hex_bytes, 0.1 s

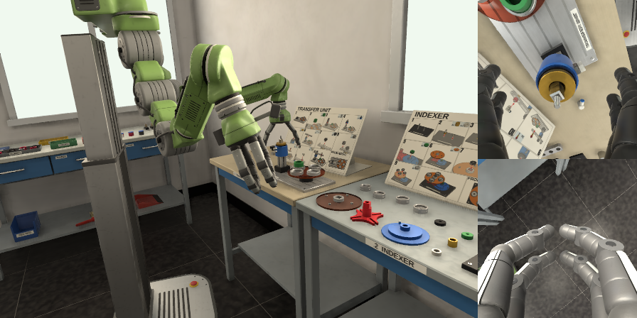R 33 216 605, 33 93 -15, -16 -10 -98, 4, tips 18 -10 147, 18 10 147, -18 10 147, -18 -10 147. L 162 311 1373, 0 100 0, -100 0 3, 126, tips 18 74 147, 18 -74 147, -18 -74 147, -18 74 147. Base. Camera 455, -2 26 97, 100 8 0

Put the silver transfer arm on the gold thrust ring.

8057FD804800800800F7C8008008008008008008008008008008008008037FC72E800800800000800800800800800800800800800800800800800800800
